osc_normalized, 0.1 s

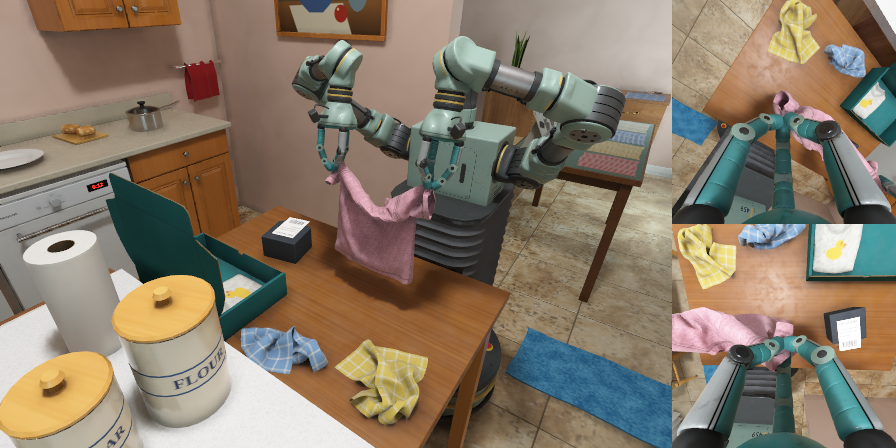R 491 -142 354, 24 5 -97, -48 -86 -17, 0, tips 0 -7 147, 6 3 148, -9 5 148. L 486 115 371, 26 0 -97, 90 -35 24, 0, tips 0 8 147, 4 -6 148, -6 -5 147. Base. Camera 1211 426 710, -68 -54 -50, -61 79 -1

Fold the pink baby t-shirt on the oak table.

[0.002, 0.000, 0.006, -0.014, -0.008, -0.006, 0.31, 0.000, 0.000, 0.000, 0.000, 0.000, 0.000, 0.000, 0.000, 0.000, -0.001, -0.004, -0.004, -0.002, 0.000, 0.005, 0.34, 0.000, 0.000, 0.000, 0.000, 0.000, 0.000, 0.000, 0.000, 0.000, 0.000, 0.000, 0.000]
